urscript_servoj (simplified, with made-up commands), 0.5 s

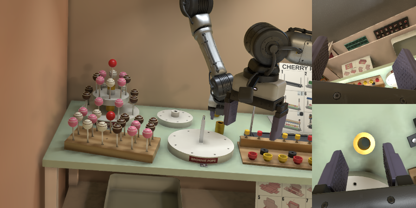R joints -31 42 -55 94 17 -67 34, -109 -311 84, -47 -19 -86, -37 93 0, 52. L joints 49 18 -58 80 49 -96 48, 561 100 366, 0 0 -100, 0 -100 0, 94. Torso joints 745. Base. Camera 1417 456 724, -77 -54 -34, -60 80 8
right: servoj([-0.5337, 0.7417, -0.9585, 1.6330, 0.2967, -1.1630, 0.5888])
right: rq_move(115)
left: servoj([0.8523, 0.3186, -1.0182, 1.3889, 0.8525, -1.6738, 0.8364])
left: rq_move(0)
set_torso([0.745])
set_base([0.000, 0.000, 0.0000])

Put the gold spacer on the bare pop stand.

right: servoj([-0.4965, 0.6574, -0.9703, 1.4155, 0.2960, -1.0403, 0.5341])
